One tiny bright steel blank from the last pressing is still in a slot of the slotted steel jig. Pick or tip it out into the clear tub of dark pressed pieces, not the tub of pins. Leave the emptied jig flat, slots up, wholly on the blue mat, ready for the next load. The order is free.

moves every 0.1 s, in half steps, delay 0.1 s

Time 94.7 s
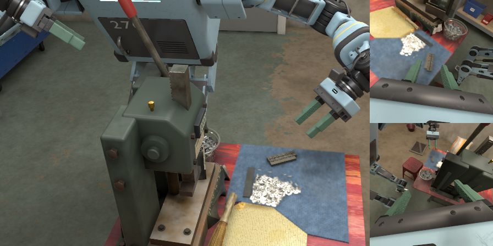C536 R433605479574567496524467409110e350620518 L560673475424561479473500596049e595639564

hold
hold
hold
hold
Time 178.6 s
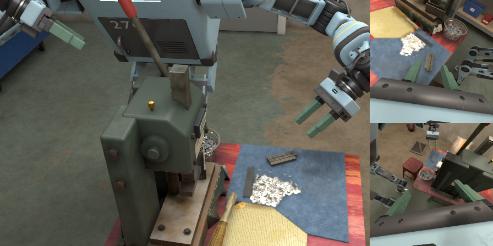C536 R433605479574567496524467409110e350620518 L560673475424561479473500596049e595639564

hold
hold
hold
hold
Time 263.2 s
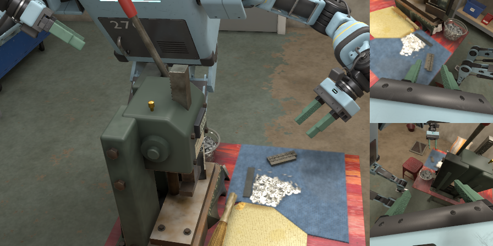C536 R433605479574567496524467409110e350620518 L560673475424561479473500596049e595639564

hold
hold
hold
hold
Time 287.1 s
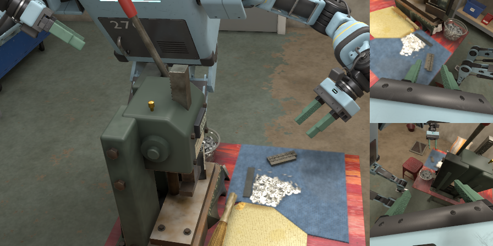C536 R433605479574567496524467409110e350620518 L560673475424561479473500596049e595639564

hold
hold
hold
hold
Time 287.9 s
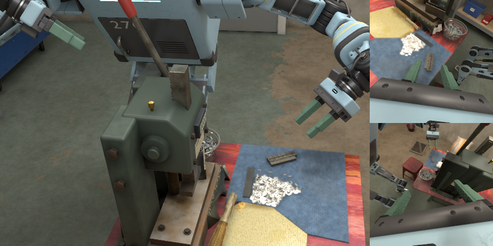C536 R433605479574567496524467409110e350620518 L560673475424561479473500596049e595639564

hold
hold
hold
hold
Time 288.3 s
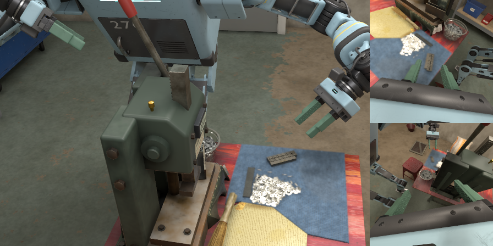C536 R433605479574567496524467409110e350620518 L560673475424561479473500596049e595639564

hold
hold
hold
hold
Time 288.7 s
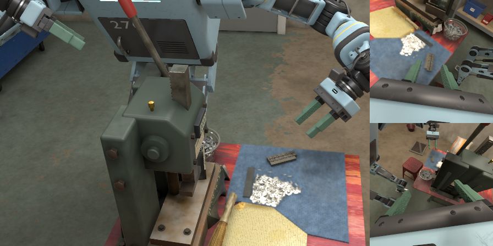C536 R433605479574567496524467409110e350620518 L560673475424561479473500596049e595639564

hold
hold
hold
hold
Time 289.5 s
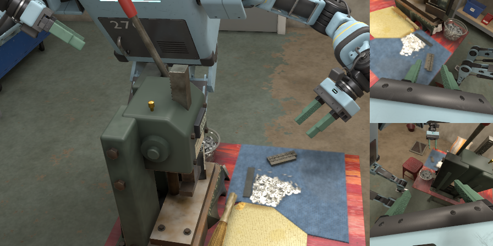C536 R433605479574567496524467409110e350620518 L560673475424561479473500596049e595639564

hold
hold
hold
hold
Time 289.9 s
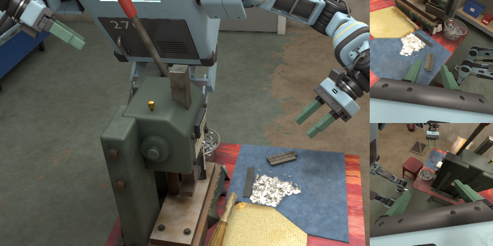C536 R433605479574567496524467409110e350620518 L560673475424561479473500596049e595639564

hold
hold
hold
hold
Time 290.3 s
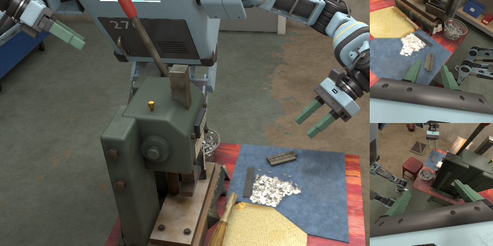C536 R433605479574567496524467409110e350620518 L560673475424561479473500596049e595639564

hold
hold
hold
hold
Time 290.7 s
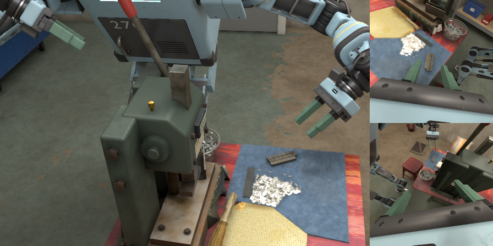C536 R433605479574567496524467409110e350620518 L560673475424561479473500596049e595639564

hold
hold
hold
hold
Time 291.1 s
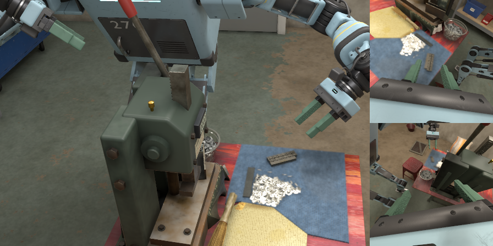C536 R433605479574567496524467409110e350620518 L560673475424561479473500596049e595639564

hold
hold
hold
hold
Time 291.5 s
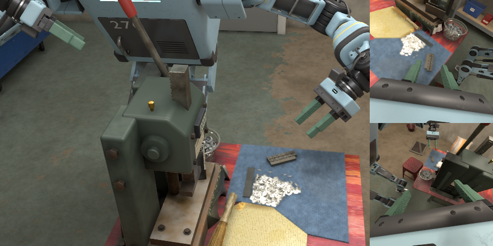C536 R433605479574567496524467409110e350620518 L560673475424561479473500596049e595639564

hold
hold
hold
hold
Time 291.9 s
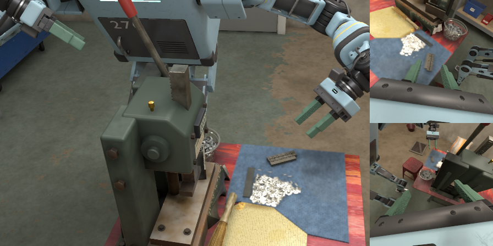C536 R433605479574567496524467409110e350620518 L560673475424561479473500596049e595639564

hold
hold
hold
hold
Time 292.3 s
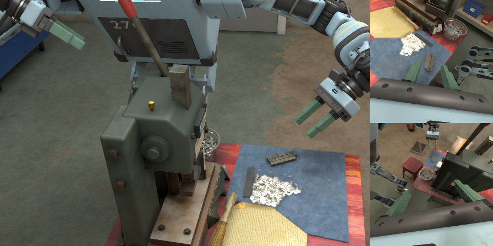C536 R433605479574567496524467409110e350620518 L560673475424561479473500596049e595639564

hold
hold
hold
hold
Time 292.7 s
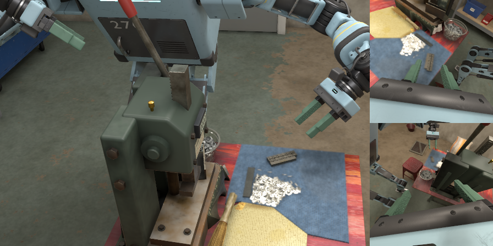C536 R433605479574567496524467409110e350620518 L560673475424561479473500596049e595639564

hold
hold
hold
hold
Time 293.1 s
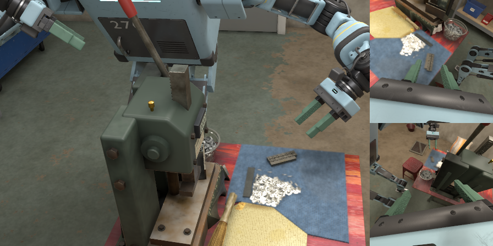C536 R433605479574567496524467409110e350620518 L560673475424561479473500596049e595639564

hold
hold
hold
hold
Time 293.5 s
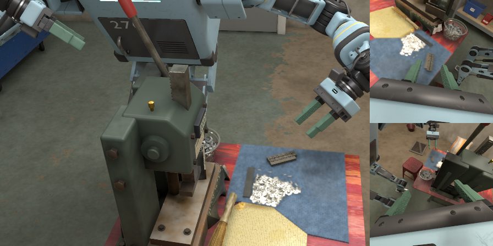C536 R433605479574567496524467409110e350620518 L560673475424561479473500596049e595639564

hold
hold
hold
hold
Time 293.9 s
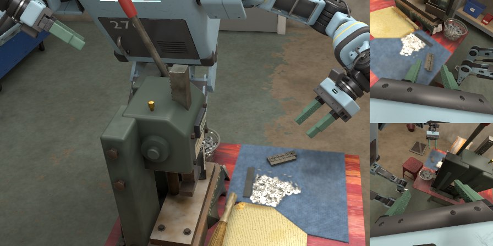C536 R433605479574567496524467409110e350620518 L560673475424561479473500596049e595639564

hold
hold
hold
hold
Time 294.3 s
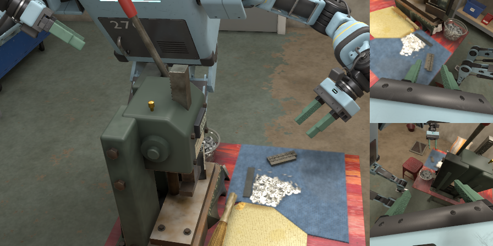C536 R433605479574567496524467409110e350620518 L560673475424561479473500596049e595639564

hold
hold
hold
hold
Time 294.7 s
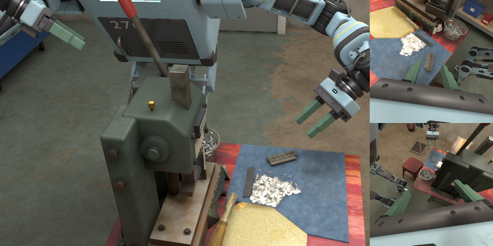C536 R433605479574567496524467409110e350620518 L560673475424561479473500596049e595639564

hold
hold
hold
hold
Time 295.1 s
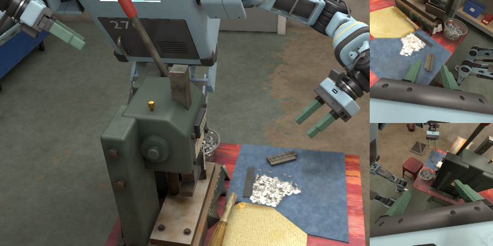C536 R433605479574567496524467409110e350620518 L560673475424561479473500596049e595639564

hold
hold
hold
hold
hold
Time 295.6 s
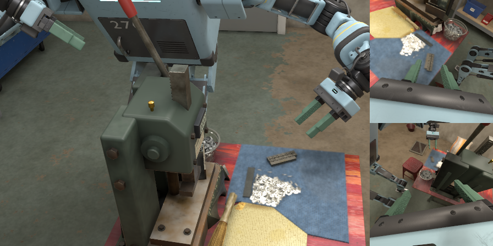C536 R433605479574567496524467409110e350620518 L560673475424561479473500596049e595639564

hold
hold
hold
hold
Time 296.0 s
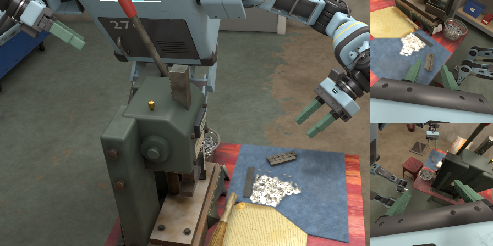C536 R433605479574567496524467409110e350620518 L560673475424561479473500596049e595639564

hold
hold
hold
hold
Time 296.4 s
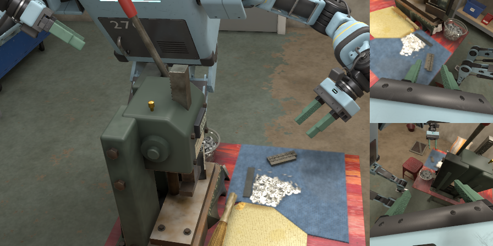C536 R433605479574567496524467409110e350620518 L560673475424561479473500596049e595639564

hold
hold
hold
hold
hold
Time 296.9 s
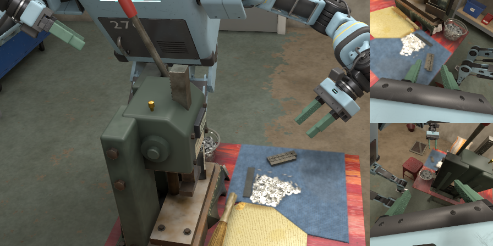C536 R433605479574567496524467409110e350620518 L560673475424561479473500596049e595639564

hold
hold
hold
hold
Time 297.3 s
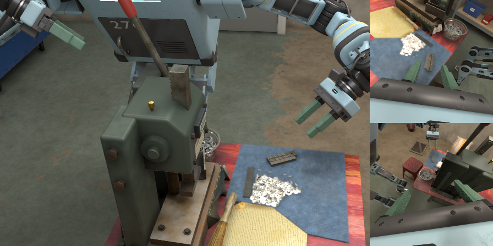C536 R433605479574567496524467409110e350620518 L560673475424561479473500596049e595639564

hold
hold
hold
hold
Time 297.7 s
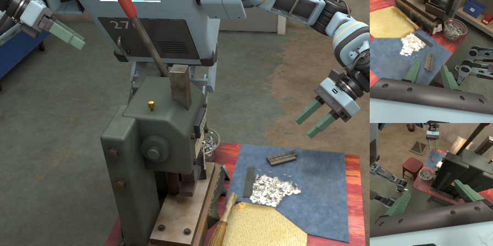C536 R433605479574567496524467409110e350620518 L560673475424561479473500596049e595639564

hold
hold
hold
hold
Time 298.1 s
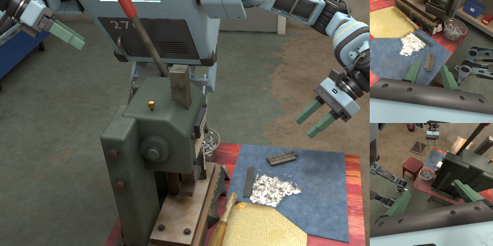C536 R433605479574567496524467409110e350620518 L560673475424561479473500596049e595639564

hold
hold
hold
hold
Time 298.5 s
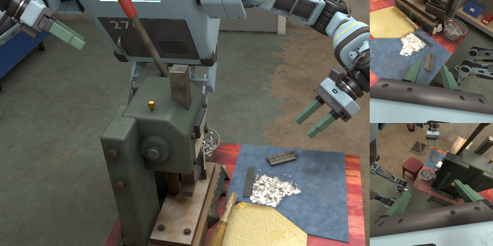C536 R433605479574567496524467409110e350620518 L560673475424561479473500596049e595639564

hold
hold
hold
hold
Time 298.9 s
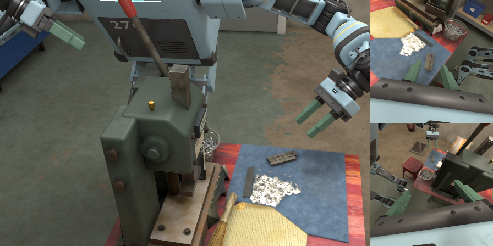C536 R433605479574567496524467409110e350620518 L560673475424561479473500596049e595639564

hold
hold
hold
hold
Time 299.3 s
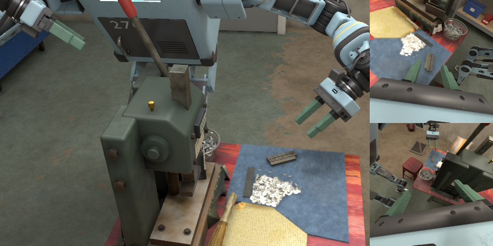C536 R433605479574567496524467409110e350620518 L560673475424561479473500596049e595639564

hold
hold
hold
hold
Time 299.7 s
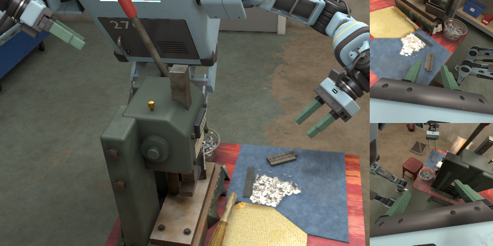C536 R433605479574567496524467409110e350620518 L560673475424561479473500596049e595639564

hold
hold
hold
hold
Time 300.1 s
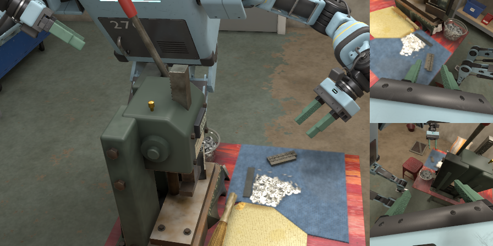C536 R433605479574567496524467409110e350620518 L560673475424561479473500596049e595639564

hold
hold
hold
hold
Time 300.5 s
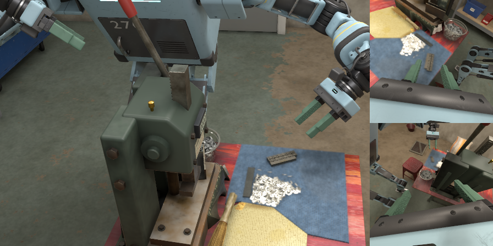C536 R433605479574567496524467409110e350620518 L560673475424561479473500596049e595639564

hold
hold
hold
hold
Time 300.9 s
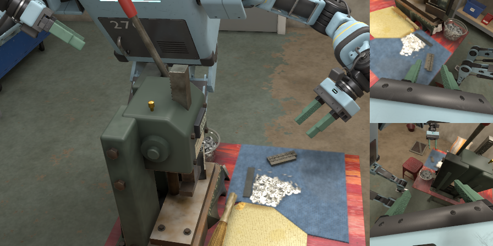C536 R433605479574567496524467409110e350620518 L560673475424561479473500596049e595639564

hold
hold
hold
hold
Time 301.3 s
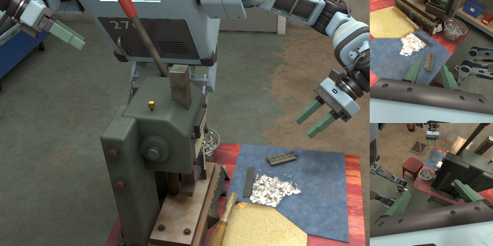C536 R433605479574567496524467409110e350620518 L560673475424561479473500596049e595639564

hold
hold
hold
hold
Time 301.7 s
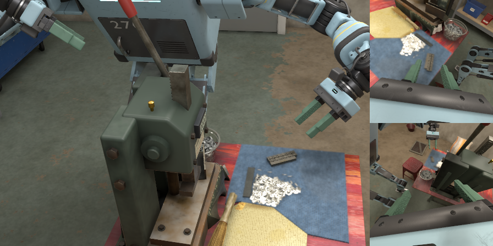C536 R433605479574567496524467409110e350620518 L560673475424561479473500596049e595639564

hold
hold
hold
hold
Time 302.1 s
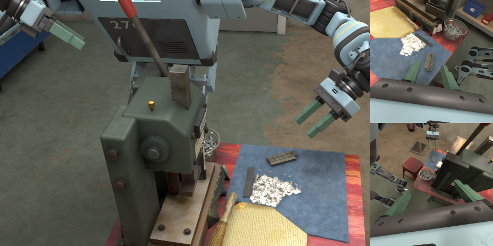C536 R433605479574567496524467409110e350620518 L560673475424561479473500596049e595639564

hold
hold
hold
hold
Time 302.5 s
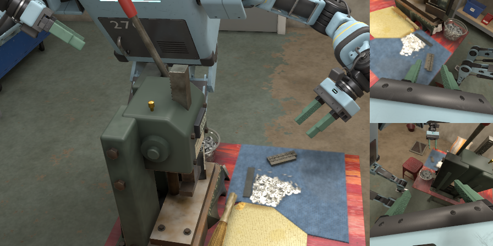C536 R433605479574567496524467409110e350620518 L560673475424561479473500596049e595639564

hold
hold
hold
hold
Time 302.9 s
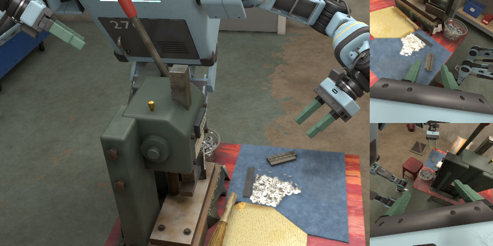C536 R433605479574567496524467409110e350620518 L560673475424561479473500596049e595639564

hold
L492502500
L480506497
L465510495
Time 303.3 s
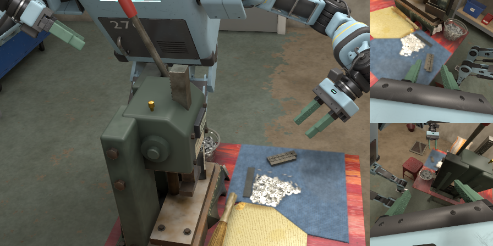C536 R433605479574567496524467409110e350620518 L558674474424561479473500596049e595639564

L448514495499502501500
L434518491
L424520490500502503500
L421520490500502503500
